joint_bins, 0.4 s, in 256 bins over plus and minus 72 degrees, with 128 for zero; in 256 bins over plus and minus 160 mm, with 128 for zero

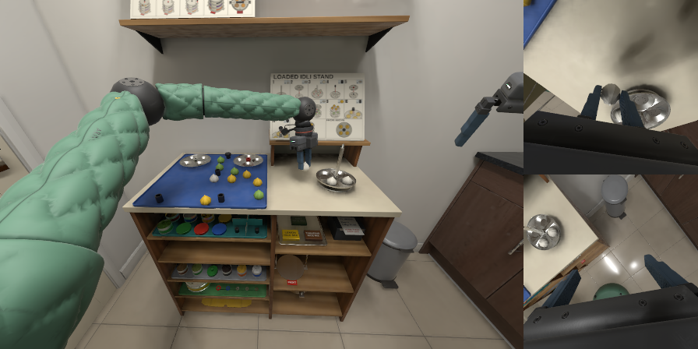R joints 139 69 -104 126 -76 99 -110, 571 -361 281, 33 -9 -94, -26 -97 0, 110. L joints 112 26 -106 91 119 -80 -69, 799 -1 84, -11 -13 -98, 78 -63 0, 32. Torso joints 453. Base. Camera 149 18 398, 85 21 -49, 23 -97 0

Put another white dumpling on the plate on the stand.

128 128 128 128 128 128 128 255 125 113 127 113 129 131 138 71 128 128 128 128
